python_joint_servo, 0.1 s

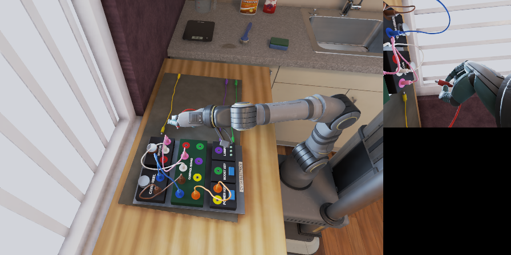R joints -28 -2 -8 88 -49 38 13, 558 72 1077, 52 -48 -70, 85 38 37, 2, tips 13 28 90, 15 47 91, 5 38 53. Torso joints 336. Base. Camera 448 507 1623, 9 -61 -79, -99 -14 -1
arm.servo_j([-0.482, -0.040, -0.133, 1.530, -0.856, 0.663, 0.222])
arm.gripper.move(0.002)
arm.move_thumb(0.013, 0.028, 0.090)
arm.move_index(0.015, 0.047, 0.091)
arm.move_middle(0.005, 0.038, 0.053)
torso.move(0.336)
base.move(0.000, 0.000, 0.000)

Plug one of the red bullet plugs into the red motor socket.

arm.servo_j([-0.506, -0.011, -0.121, 1.482, -0.729, 0.669, -0.059])
arm.gripper.move(0.000)
arm.move_thumb(0.013, 0.033, 0.087)
arm.move_index(0.016, 0.042, 0.088)
